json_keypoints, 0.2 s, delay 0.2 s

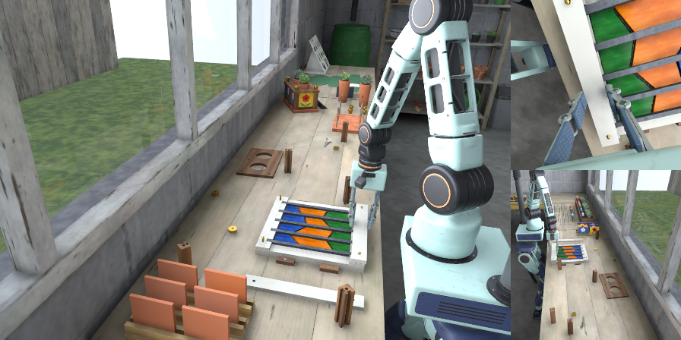R 198 -236 57, 0 0 -100, 100 0 0, 39. Base. Camera 247 823 708, 23 -87 -43, -96 -26 1
{"arm": {"points": [197.4, -235.4, 176.7, 168.3, -235.7, 56.6, 227.2, -235.7, 56.8]}, "base": [0.0, 0.0, 0.000]}

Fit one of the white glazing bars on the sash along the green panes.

{"arm": {"points": [197.3, -235.5, 176.5, 160.6, -235.8, 56.4, 234.8, -235.7, 56.6]}}
